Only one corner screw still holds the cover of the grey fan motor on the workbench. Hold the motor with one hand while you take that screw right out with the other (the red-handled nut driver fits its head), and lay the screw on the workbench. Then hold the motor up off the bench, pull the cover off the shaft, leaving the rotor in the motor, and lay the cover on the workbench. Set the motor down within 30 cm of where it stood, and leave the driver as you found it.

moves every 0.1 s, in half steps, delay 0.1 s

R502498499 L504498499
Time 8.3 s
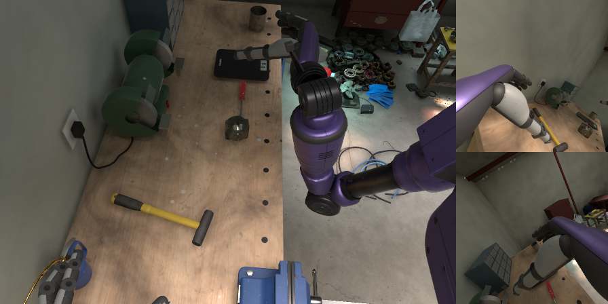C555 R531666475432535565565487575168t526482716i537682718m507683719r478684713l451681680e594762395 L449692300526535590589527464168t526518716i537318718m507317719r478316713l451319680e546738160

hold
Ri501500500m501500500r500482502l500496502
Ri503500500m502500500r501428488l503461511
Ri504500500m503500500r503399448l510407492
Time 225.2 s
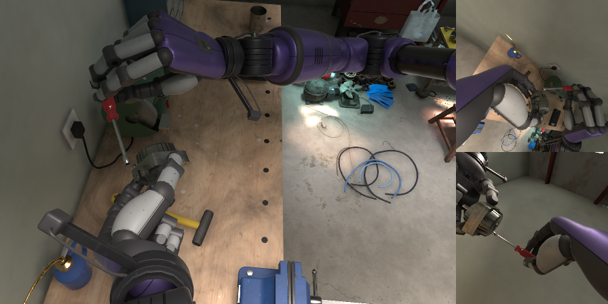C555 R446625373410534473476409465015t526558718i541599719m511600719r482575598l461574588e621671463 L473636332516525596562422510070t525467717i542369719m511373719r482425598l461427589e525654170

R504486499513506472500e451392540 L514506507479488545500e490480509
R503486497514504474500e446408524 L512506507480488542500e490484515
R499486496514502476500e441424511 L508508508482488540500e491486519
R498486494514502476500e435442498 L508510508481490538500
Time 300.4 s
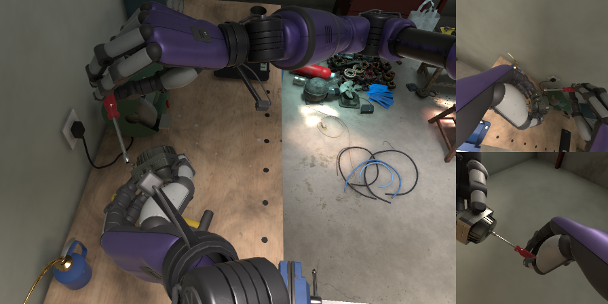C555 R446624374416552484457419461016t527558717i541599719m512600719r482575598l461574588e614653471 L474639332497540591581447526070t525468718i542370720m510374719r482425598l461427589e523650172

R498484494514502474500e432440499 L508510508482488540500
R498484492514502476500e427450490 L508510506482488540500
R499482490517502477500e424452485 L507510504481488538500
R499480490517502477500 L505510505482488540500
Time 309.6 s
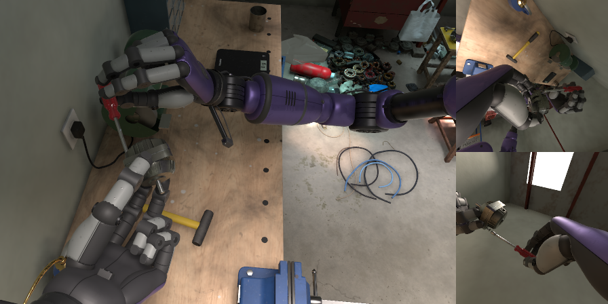C555 R447626375408493461515403482016t528558717i542599719m512600719r482575598l461574588e619701432 L470632329538481591502402479070t526468718i542370719m511374719r482425598l461427589e529663183

R506484498515510469500i494476490 L518498506476484556500
R505482497514510467500 L519498508475484554500
R505482497516510467500 L519500508475484554500
R506482498517510469500 L519502508475484554500
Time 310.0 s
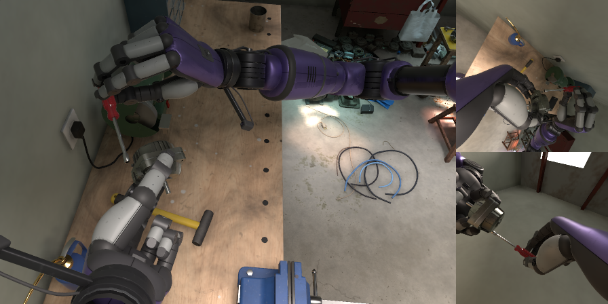C555 R446625374408524470484406470016t528558717i541599719m512600719r482575598l461574588e622680457 L473635331523516596549413503070t525468718i542370719m511374719r482425598l461427589e525655171

R506482498517508469500e456372578 L517506508475486552500e484462496
R503484497517508469500e449380559 L515506509476486550500e485466504
R501486498515506469500e445392541 L513508509477486547500e489474511
R501486498515504471500e441408526 L512510507479488545500
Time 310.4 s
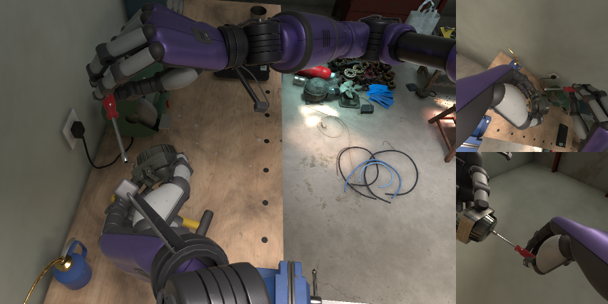C555 R446624374415549481460416463016t528558717i541599719m512600719r482575598l461574588e616656470 L474638332500538592577441524070t525468718i542370719m510374719r482425598l461427589e522647170

R499484496516502473500e435426511 L510508508480488542500
R498484492516502475500e429444496 L508510506480488541500
R497482490514502476500e424450485 L508510506482488540500
R499480490516502475500e420454480 L506512507482488540500
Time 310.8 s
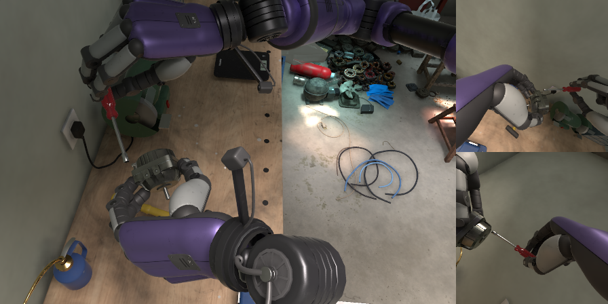C555 R445623373426567491443431455016t528558717i541599719m512600719r482575598l461574588e604642472 L473641333477548585589474538070t524468718i542370719m510374719r482425598l461427589e520644175

R499478490518504475500e412456472 L506514507480486542500
R499480488520506474500e403456462 L503514505477484545500
R498478486520510474500e399456454 L502516506478484549500
R499478488522512474500e392454442 L497516505476484552500
